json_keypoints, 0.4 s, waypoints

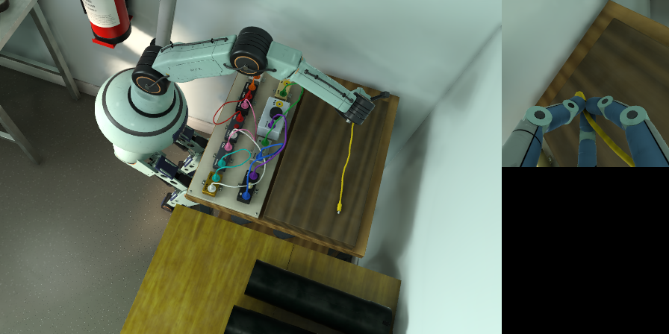R 613 178 923, 7 66 -75, 12 -75 -65, 3, tips 0 -9 148, 8 5 147, -7 8 148. Base. Camera 440 -785 2196, -7 43 -90, 95 31 8
{"arm": {"points": [604.3, 98.8, 1012.3, 611.4, 186.7, 930.2, 614.2, 169.4, 915.2], "thumb": [0.0, -9.2, 148.5], "index": [7.5, 4.9, 146.8], "middle": [-7.2, 7.5, 148.3]}, "base": [0.0, 0.0, 0.000]}

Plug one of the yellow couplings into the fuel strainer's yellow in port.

{"arm": {"points": [514.2, 165.5, 1073.3, 513.2, 210.4, 961.5, 521.0, 192.8, 956.2], "thumb": [0.0, -5.5, 140.1], "index": [6.7, 4.2, 146.3], "middle": [-6.0, -5.1, 141.8]}, "base": [-0.1, -0.1, 0.000]}
